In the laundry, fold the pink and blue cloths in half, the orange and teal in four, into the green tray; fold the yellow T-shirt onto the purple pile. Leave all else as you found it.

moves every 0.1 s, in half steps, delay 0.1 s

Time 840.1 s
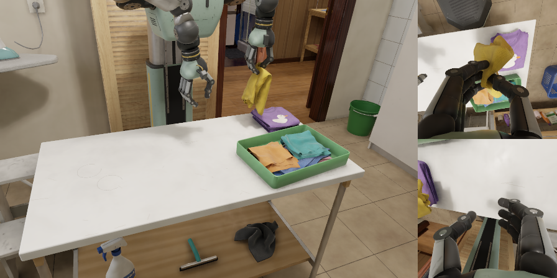C531 R494601498519598509415521452040t500470645i523528647m500528647r477528647e417494477 L547583527500600503599499517003t500507643i523494644m500487647r477493645e592485577

L512500515503468499500
L512500515502468501500
L512500515502466501500
L512500515503466499500e507500513
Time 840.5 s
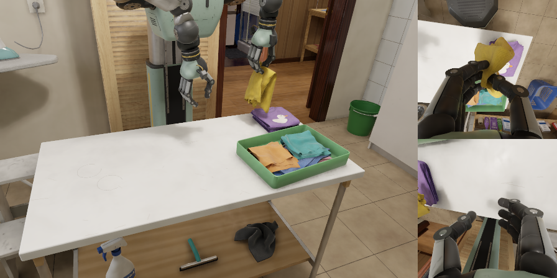C531 R494601498519598509415521452040t500470645i523528647m500528647r477528647e417494477 L550584530499600505591499541003t500507643i523494644m500487647r477493645e595487580

L512498515503466499500e500486513
L510498515503466499500e500484513
L511500513503468499500e503494511
L513500514503466499500e506504510
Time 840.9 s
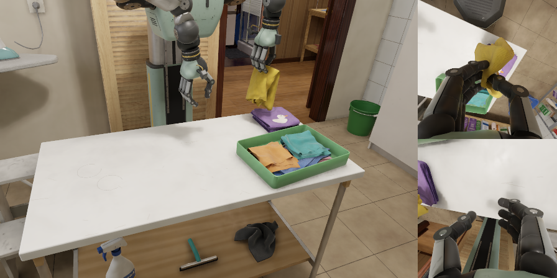C531 R494601498519598509415521452040t500470645i523528647m500528647r477528647e417494477 L553584533498600506577498563002t500507643i523494644m500487647r477493645e596485584

L513500514503466499500e508506511
L512500515504468497500
L511500517505466498500
L512500515505466498500
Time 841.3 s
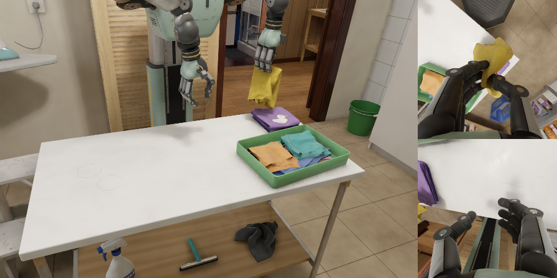C531 R494601498519598509415521452040t500470645i523528647m500528647r477528647e417494477 L556584536498600508559495581002t500507643i523494644m500487647r477493645e598486586

L512502515506466497500
L512502515506468497500
L512502515505468498500e505502507
L510502515504468497500e500492509
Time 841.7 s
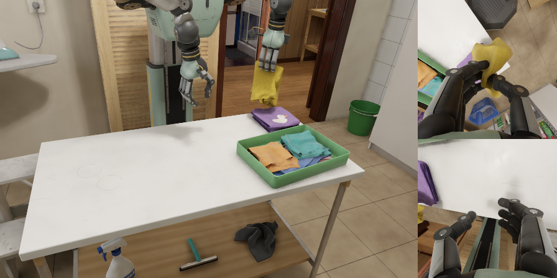C531 R494601498519598509415521452040t500470645i523528647m500528647r477528647e417494477 L558585539497599512536490593002t500507643i523494644m500487647r477493645e599488588

L510502515505466496500e496486507
L510502515505466498500e499494506
L509502514505466498500
L509504514505468498500
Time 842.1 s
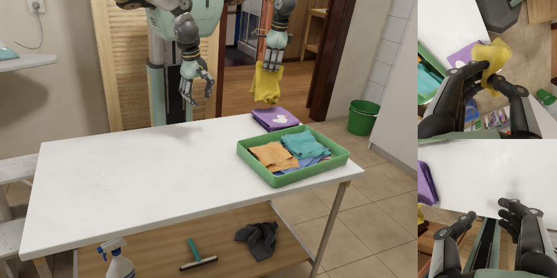C531 R494601498519598509415521452040t500470645i523528647m500528647r477528647e417494477 L561586542495599514511486599002t500507643i523494644m500487647r477493645e599486591

L510504512505468498500
L511504510508468497500
L509506509511468497500
L504510509513468498500
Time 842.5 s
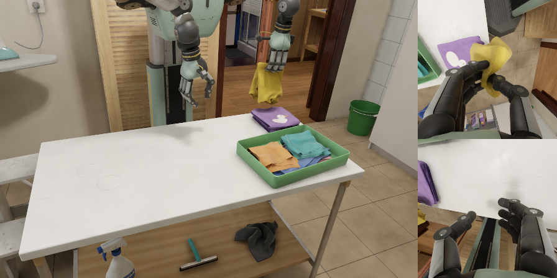C531 R494601498519598509415521452040t500470645i523528647m500528647r477528647e417494477 L563587544493598517489482598002t500507643i523494644m500487647r477493645e601488592

L503514506513470498500e496508482
L503512506511476497500
L503506506508484497500
L503502504504492500500
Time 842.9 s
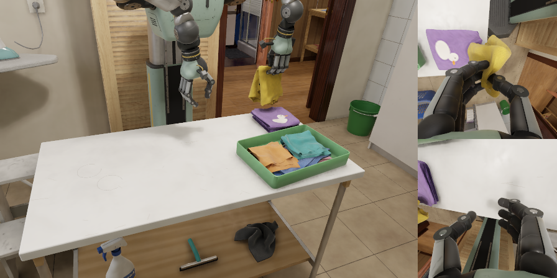C531 R494601498519598509415521452040t500470645i523528647m500528647r477528647e417494477 L564589545491597524467474591002t500507643i523494644m500487647r477493645e601490589

L499500502
hold
hold
hold
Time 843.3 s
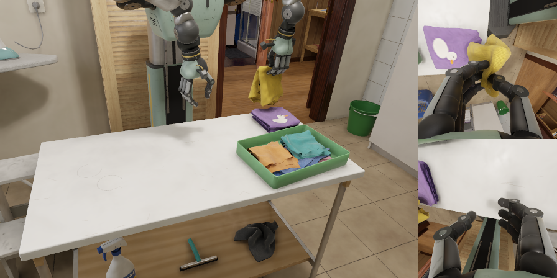C531 R494601498519598509415521452040t500470645i523528647m500528647r477528647e417494477 L565590545490596526464472589002t500507643i523494644m500487647r477493645e601491589

hold
hold
L497498501
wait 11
L499500502
L500510500504500502500
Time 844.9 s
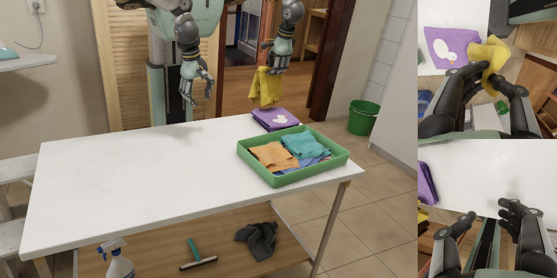C531 R494601498519598509415521452040t500470645i523528647m500528647r477528647e417494477 L564590545490596526464472589002t500507643i523494644m500487647r477493645e601491589

L502522496510500503500
L504532488515500506500
L505538482519500508500
L508538477517498507500
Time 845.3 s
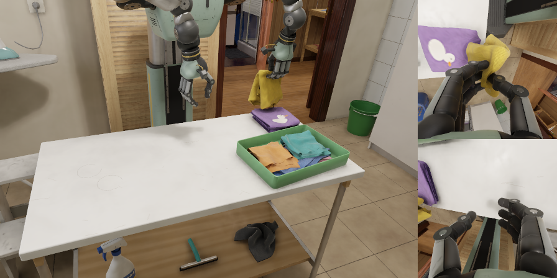C531 R494601498519598509415521452040t500470645i523528647m500528647r477528647e417494477 L565594544487594532465465587002t500507643i523494644m500487647r477493645e599493583

L510534472511500506500
L514528469507500504500
L513526466506500501500
L513528466504500500500e468520449
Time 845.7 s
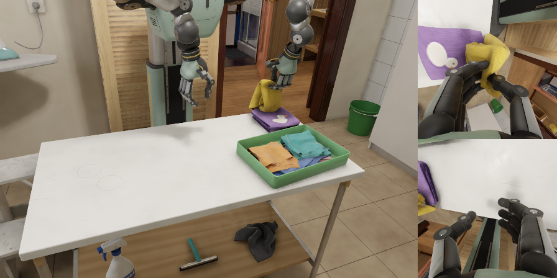C531 R494601498519598509415521452040t500470645i523528647m500528647r477528647e417494477 L568602537483589542467455583002t500507643i523494644m500487647r477493645e595499571

L512528468504500502500e468520454
L512528468
L512528468502500501500
L511522474
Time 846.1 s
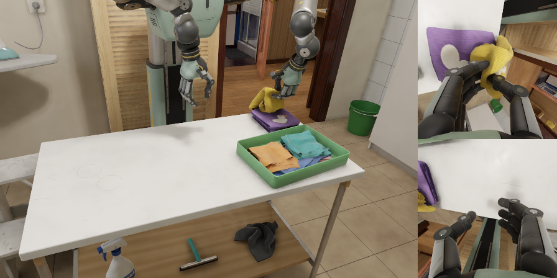C531 R494601498519598509415521452040t500470645i523528647m500528647r477528647e417494477 L570608531482587545467451581002t500507643i523495644m500487647r477493645e588504561

L507516483
L504506493500500500500
L500500500
hold
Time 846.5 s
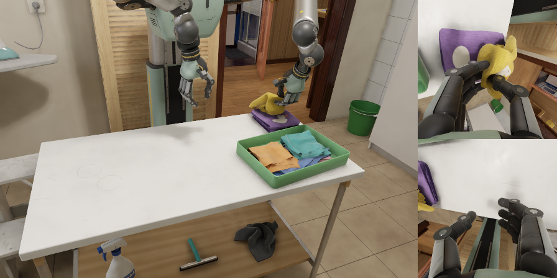C531 R494601498519598509415521452040t500470645i523528647m500528647r477528647e417494477 L572613525481587546467450581002t500507643i523495644m500487647r477493645e584508556

hold
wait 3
L500498504
hold
hold
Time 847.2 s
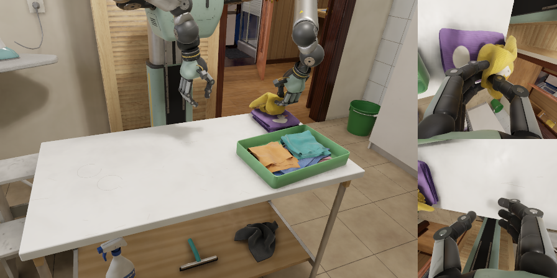C531 R494601498519598509415521452040t500470645i523528647m500528647r477528647e417494477 L572612525481587546467450580002t500507643i523495644m500487647r477493645e584508556

hold
L502504496
L503508490502500501500
L505514482
